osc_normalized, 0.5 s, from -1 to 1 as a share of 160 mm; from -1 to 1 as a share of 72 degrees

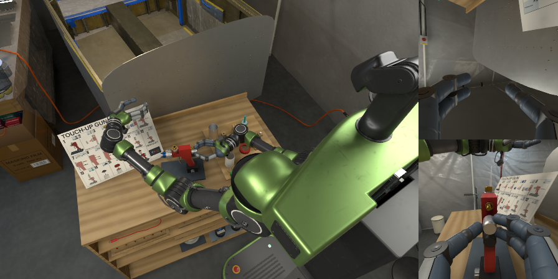R 561 136 1050, 41 91 0, 91 -41 8, 14, tips 0 -16 145, 12 16 146, -12 15 147. L 792 285 1248, 42 -90 -11, 91 42 -4, 51, tips 0 34 145, 12 -33 146, -12 -34 146. Base. Camera -84 457 2066, 52 -32 -79, -53 -85 -1

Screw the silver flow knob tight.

[-0.002, -0.003, -0.002, -0.148, -0.336, 0.000, 0.68, 0.000, -0.016, 0.001, 0.000, 0.008, 0.001, 0.000, 0.014, 0.001, 0.000, 0.000, 0.000, 0.000, 0.000, 0.000, 0.20, 0.000, 0.000, 0.000, 0.000, 0.000, 0.000, 0.000, 0.000, 0.000, 0.000, 0.000, 0.000]
